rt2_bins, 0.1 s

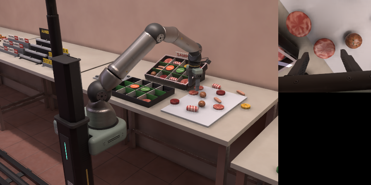R 629 -137 59, 0 0 -100, -43 -90 0, 72. Base. Camera -831 -1109 762, 66 64 -39, 69 -72 -3

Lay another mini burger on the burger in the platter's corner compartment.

0 128 128 126 128 128 128 89 128 128 128
